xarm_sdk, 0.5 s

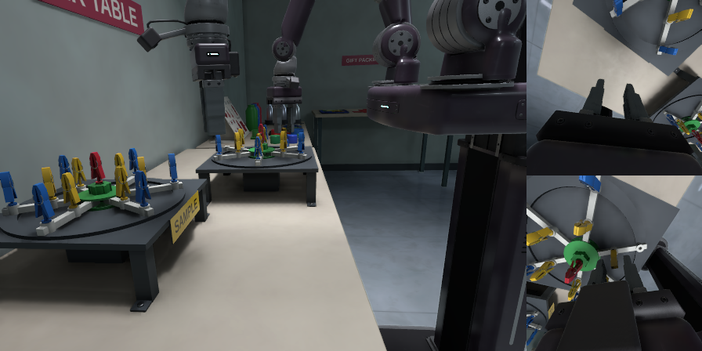R 366 -207 172, 2 1 -100, -87 -50 -2, 34. L 474 233 234, -1 0 -100, 37 -93 0, 36. Base. Camera 347 750 291, 9 -96 -27, -100 -8 -3
right.set_servo_cartesian([366.3, -207.3, 171.7, -179.0, 0.0, -60.2])
right.set_gripper_position(305)
left.set_servo_cartesian([473.9, 233.3, 233.7, -179.9, 0.4, 21.9])
left.set_gripper_position(329)
base.move(0.0, 0.0, 0.0)

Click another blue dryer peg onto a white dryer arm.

right.set_servo_cartesian([358.7, -249.3, 199.7, -179.5, -0.1, -51.1])
left.set_servo_cartesian([473.2, 233.6, 233.7, -179.9, 0.4, 21.9])
base.move(0.2, 0.1, 0.0)
